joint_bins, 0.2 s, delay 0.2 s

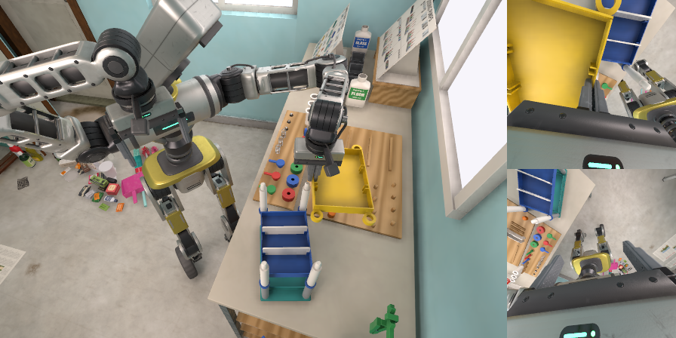R joints 156 26 -107 99 -30 98 -112, 281 -74 499, 0 0 -100, 0 -100 0, 110. L joints 108 53 -87 101 104 -104 14, 428 245 328, 0 0 -100, -60 -80 0, 2. Torso joints 467. Base. Camera 737 -102 929, -54 30 -78, 52 85 -4

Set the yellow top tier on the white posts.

128 128 128 128 128 127 128 255 131 101 128 115 134 131 145 1 129 128 128 128
